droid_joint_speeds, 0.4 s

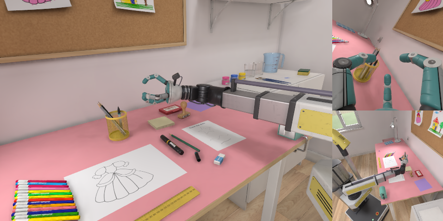R joints -54 79 106 98 -54 -8, 345 738 171, -30 95 12, 95 29 6, 59, tips 0 -37 139, 33 19 139, -33 19 139. Torso joints 413. Camera -388 504 379, 91 19 -36, 18 -98 -5

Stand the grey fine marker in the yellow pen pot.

[0.00, -0.001, -0.001, 0.01, 0.00, -0.01, 0.58, 0.000, 0.000, 0.000, 0.000, 0.000, 0.000, 0.000, 0.000, 0.000, 0.000]
